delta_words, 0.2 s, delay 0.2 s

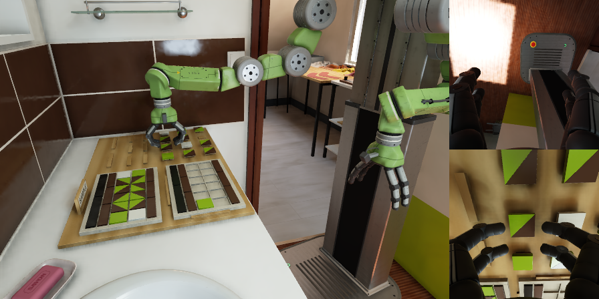R -222 419 982, 1 100 -1, 97 0 25, 48, tips 18 -32 130, 18 31 130, -18 32 130, -18 -32 131. L 428 450 700, 0 100 0, -41 0 91, 126, tips 18 74 147, 18 -74 147, -18 -74 147, -18 74 147. Base. Camera 456, -1 41 91, 100 2 0

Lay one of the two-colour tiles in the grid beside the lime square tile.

R left 5 down 8 away 9 tipaway 0 open 1t500500500i500500500m500500500r500499500 L right 0 B500500500
